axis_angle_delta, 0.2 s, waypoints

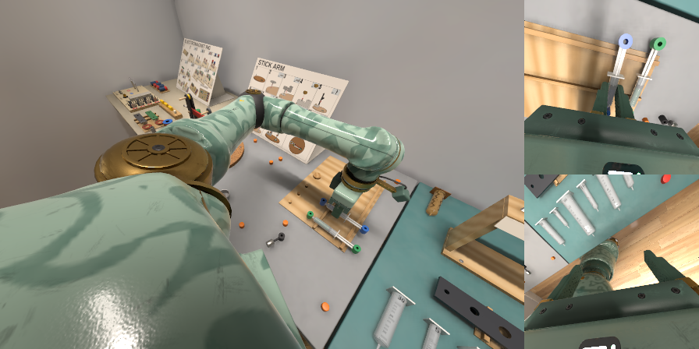R 346 -222 254, 0 0 -100, 0 -100 0, 110. L 459 228 43, 0 1 -100, -93 -37 0, 13. Base. Head 66 46. Camera 162 74 456, 28 64 -72, 91 -41 0

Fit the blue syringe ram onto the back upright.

right position: 0.0 0.0 0.0
left position: 0.3 2.2 2.3; rotation: 0.09 -0.43 0.90 4.8; gripper: 0.0
base: 0.0 0.0 0.0
